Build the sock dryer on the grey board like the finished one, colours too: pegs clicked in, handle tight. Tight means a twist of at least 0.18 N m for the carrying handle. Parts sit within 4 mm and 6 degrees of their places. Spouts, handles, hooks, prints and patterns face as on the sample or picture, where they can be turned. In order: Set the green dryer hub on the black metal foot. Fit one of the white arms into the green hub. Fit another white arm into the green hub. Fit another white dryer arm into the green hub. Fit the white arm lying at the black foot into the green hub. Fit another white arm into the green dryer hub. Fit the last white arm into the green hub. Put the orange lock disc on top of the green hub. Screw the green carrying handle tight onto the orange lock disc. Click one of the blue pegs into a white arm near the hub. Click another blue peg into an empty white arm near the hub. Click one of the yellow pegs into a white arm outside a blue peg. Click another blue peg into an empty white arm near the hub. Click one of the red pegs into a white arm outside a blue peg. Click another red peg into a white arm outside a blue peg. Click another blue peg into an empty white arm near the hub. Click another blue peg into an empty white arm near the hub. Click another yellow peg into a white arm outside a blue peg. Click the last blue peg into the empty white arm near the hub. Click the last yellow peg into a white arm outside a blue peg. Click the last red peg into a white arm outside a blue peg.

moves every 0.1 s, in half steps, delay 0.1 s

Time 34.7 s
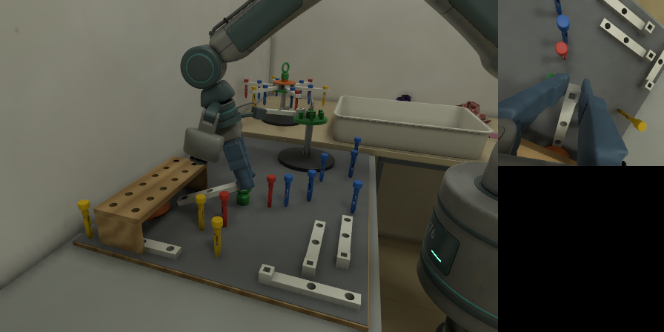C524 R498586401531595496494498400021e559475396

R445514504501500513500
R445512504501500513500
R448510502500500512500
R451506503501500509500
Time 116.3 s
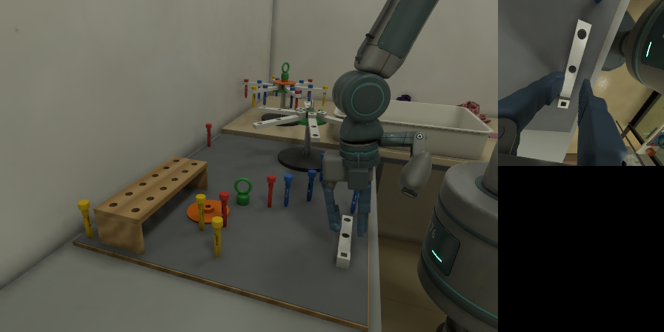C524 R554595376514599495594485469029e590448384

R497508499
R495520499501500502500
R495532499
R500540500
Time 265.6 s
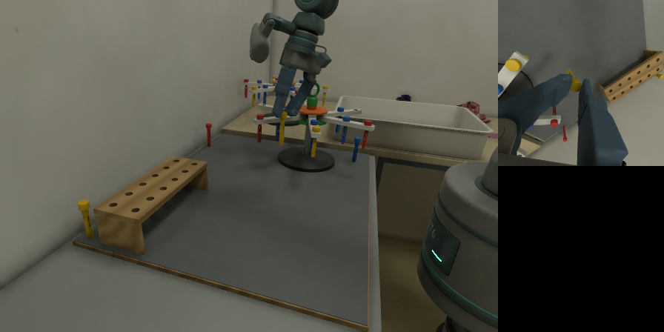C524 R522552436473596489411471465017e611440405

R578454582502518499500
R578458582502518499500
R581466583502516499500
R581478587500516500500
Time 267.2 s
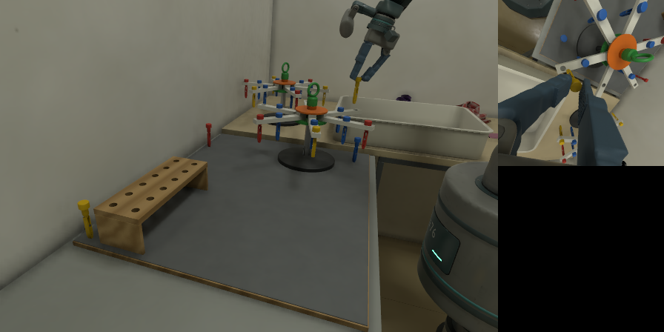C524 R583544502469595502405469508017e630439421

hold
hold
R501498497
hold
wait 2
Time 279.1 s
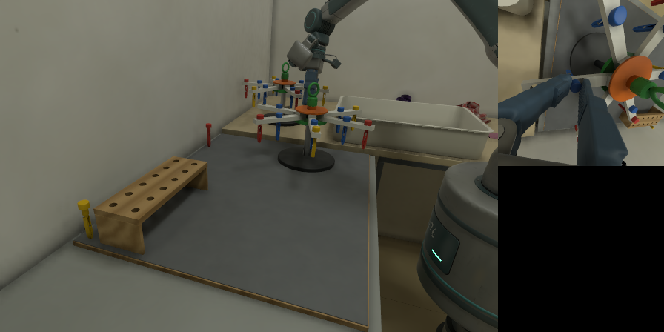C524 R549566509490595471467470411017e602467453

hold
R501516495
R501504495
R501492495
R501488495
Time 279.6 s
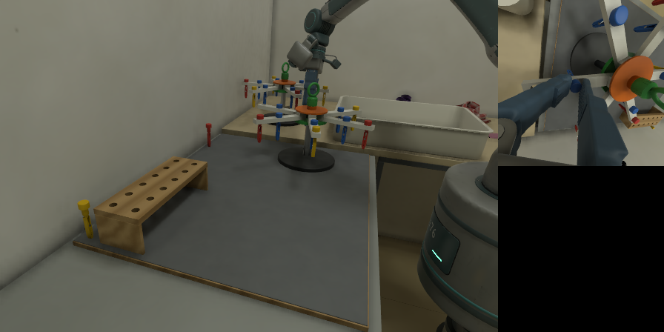C524 R549566509490595471466470411017e602467453

hold
hold
R502496496
hold
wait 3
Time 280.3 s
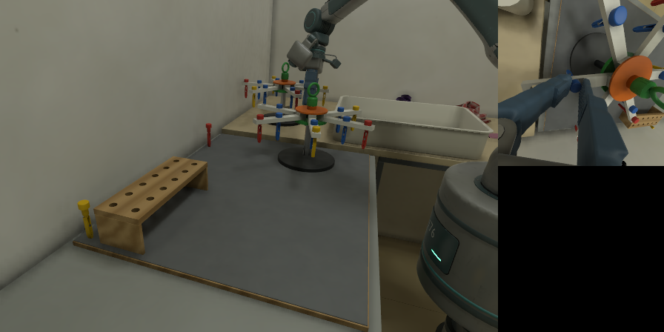C524 R549566509490595471466469411017e602466453

R501496497
hold
hold
R501496497500500500511
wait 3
R504498500
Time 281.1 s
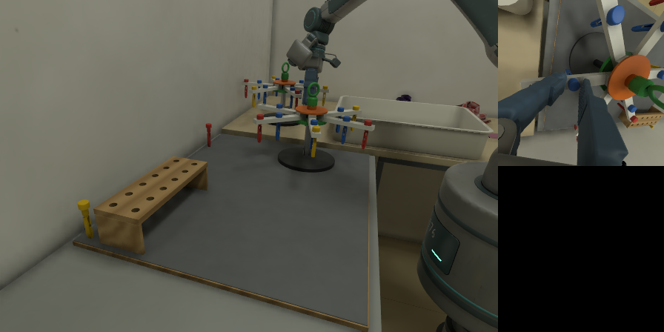C524 R549565508490595471467470411026e602467453

R500478493
R490458483
R467460459502502503500
R445478437503504505500
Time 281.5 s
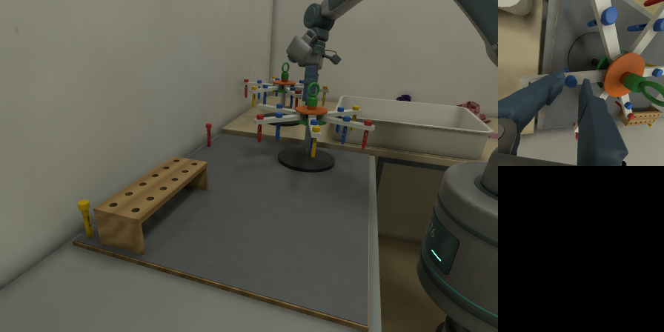C524 R547560506490595471466469411028e602463449

R426490421504504507500
R416494412504504507500
R414496409505504509500
R415496410505504509500
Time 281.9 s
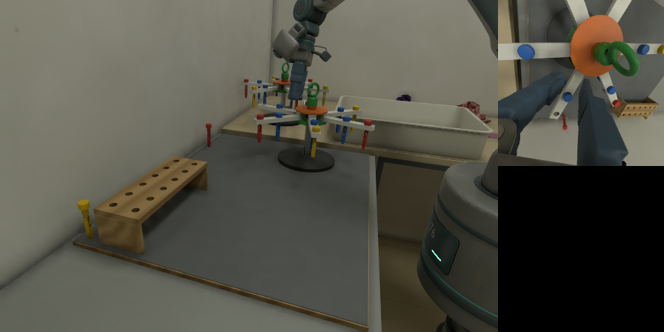C524 R531558489485595474465471411028e597458438

R417496409505506509500
R415496410505506509500
R414498409505504509500
R414498409505504509500
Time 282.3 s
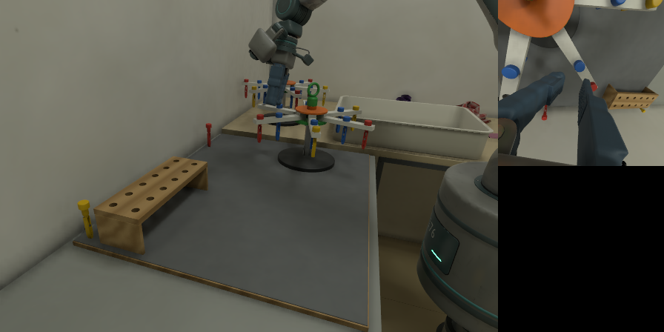C524 R512558470479595479463472411028e591455428

R414500409503506510500
R415504410503506510500
R415510410505504509500
R414512411505504509500
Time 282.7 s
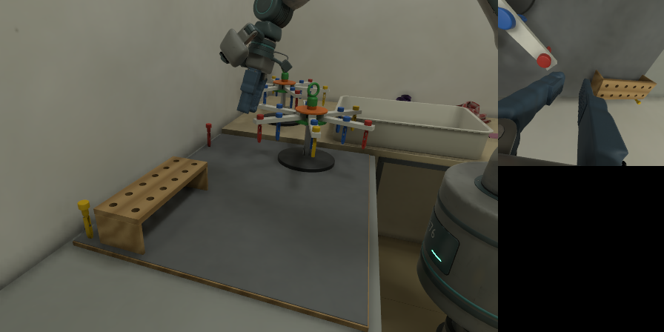C524 R493560450473595483461473412028e584456419

R415512410505504509500
R415512410505504509500
R415512410505504509500
R415512413505506509500
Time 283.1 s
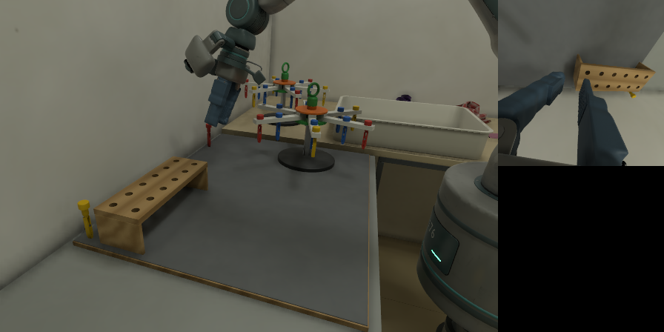C524 R474563430467594488460475412028e575461410

R415512413503506510500
R415512410503504510500
R415512410505504509500
R415512413505504509500
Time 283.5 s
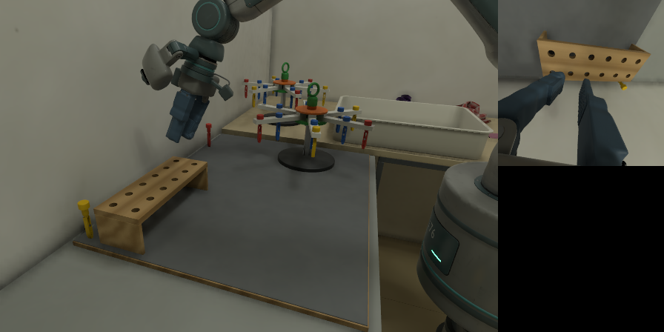C524 R455566411462592493458476413028e564469400

R415512413505504509500
R415512413505504509500
R417514414505504509500
R420514419505504509500
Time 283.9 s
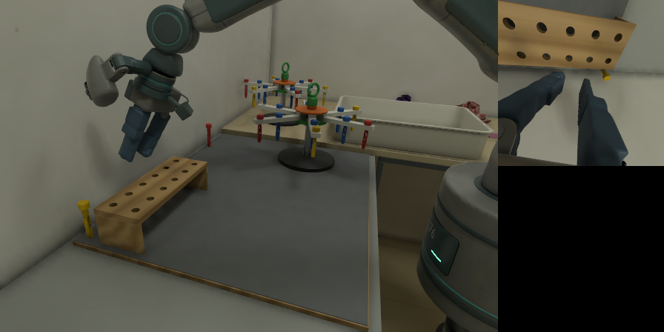C524 R436569392457590498456477413028e553484390

R432514431505504509500
R445514446504504507500
R466518466
R484522484500500504500
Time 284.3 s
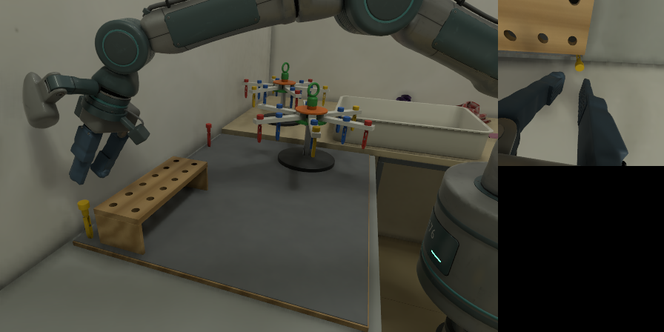C524 R422573377454589502455478414028e545500382

R495512496
hold
hold
hold
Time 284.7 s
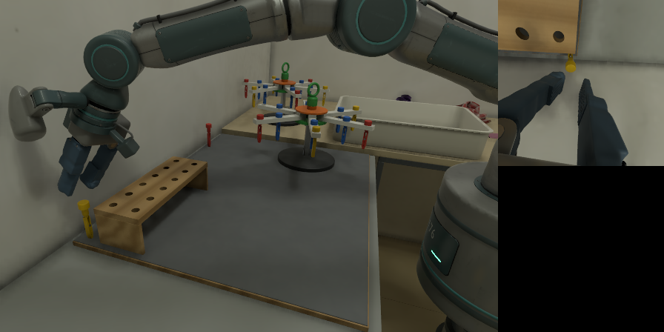C524 R420576376452588502455478413028e545502382

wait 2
R505496504
R506496506
hold
R504496502
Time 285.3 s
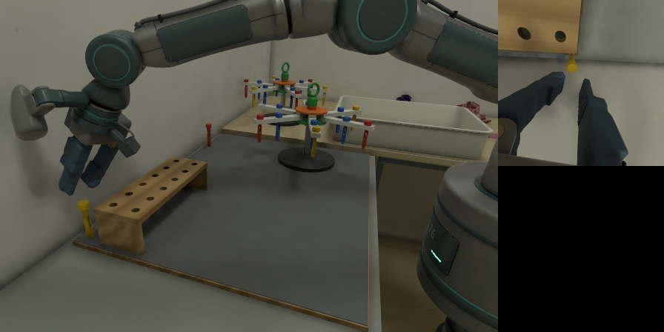C524 R420576376452588502455478413028e545501382

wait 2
R501506506
R502518511
R501530509
R502536503
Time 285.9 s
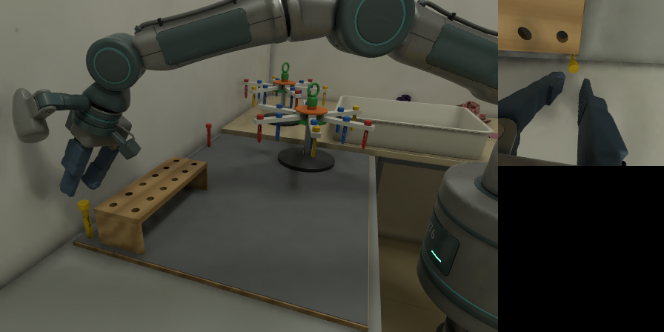C524 R420579378452588502455478413028e544503383

R504532502
R506518503
R506506503
hold
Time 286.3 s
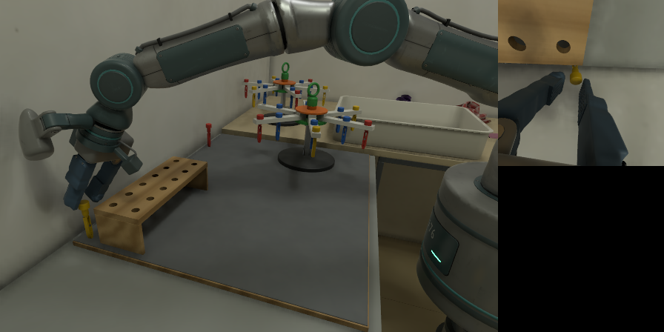C524 R420585378452588502455478413028e544505383

hold
R503496501500502500480
hold
hold
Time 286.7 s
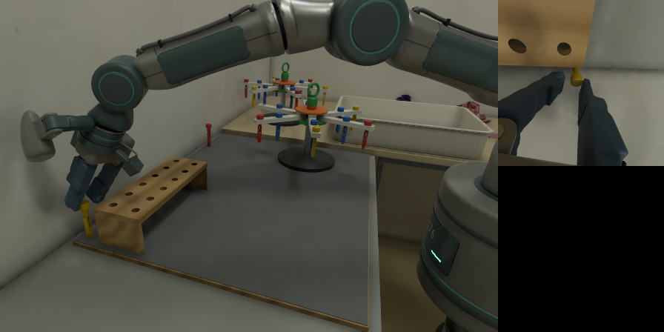C524 R420585378452588502454478414028e544505383

hold
hold
hold
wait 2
R508478509500498500500
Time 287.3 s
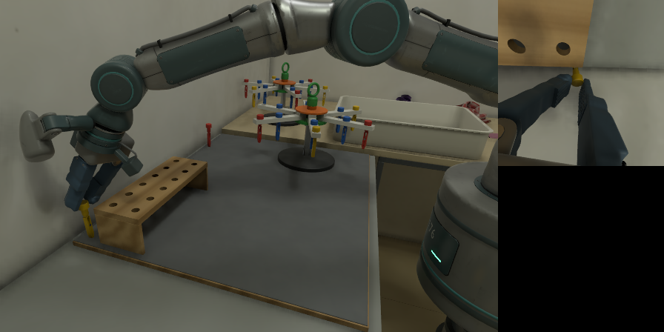C524 R420585378452588502454478414017e544505383

R512460521500494500500
R521450543498490501500
R531456565497486499500
R539458586497482499500
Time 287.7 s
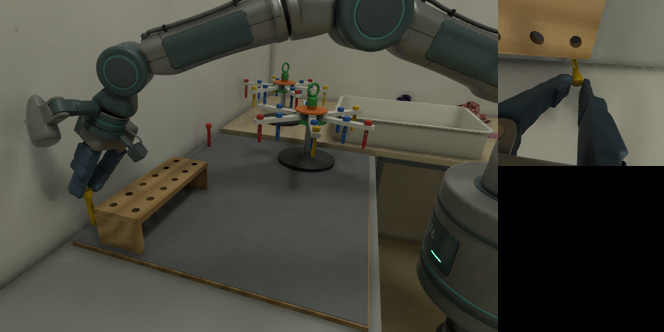C524 R423578384452588500459477411017e547495389

R546458598498478501500
R549458604498476501500
R549458604499476498500
R549460601499476498500
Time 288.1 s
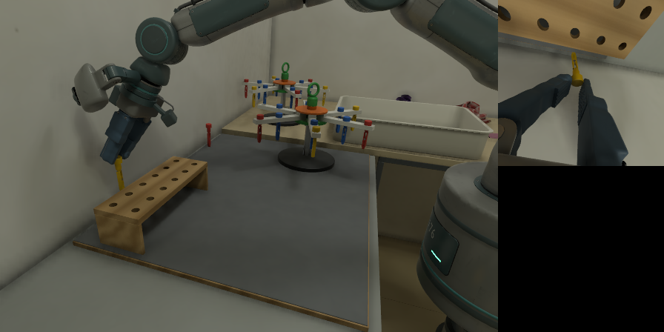C524 R432569405452587490475476406017e554483402

R551462600500476500500
R556464597500476500500
R561468596499476498500
R563470595499476498500
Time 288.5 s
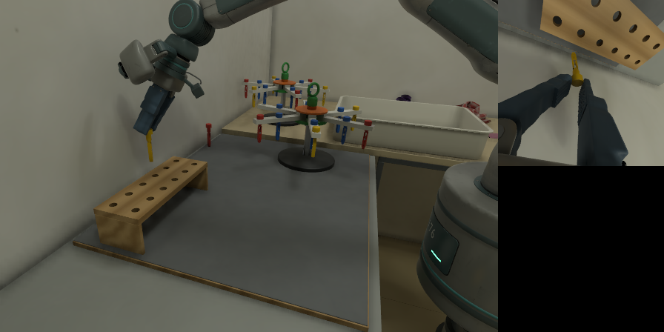C524 R443561427455587481492475403017e561477415

R565474596500476500500
R568474592500474500500
R571474590497474499500
R573474589499476498500
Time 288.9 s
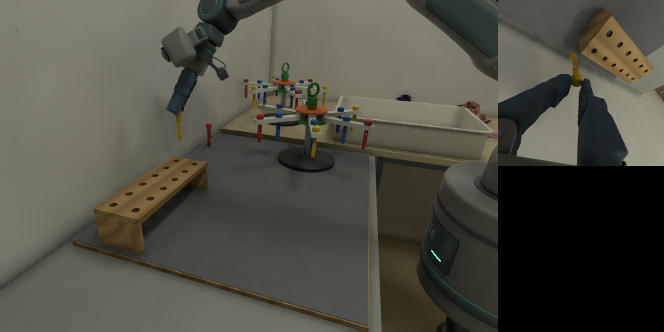C524 R457556448459587473511475404017e568476427

R574474587499476498500
R575472586499476498500
R577474585499474498500
R579474584500474500500
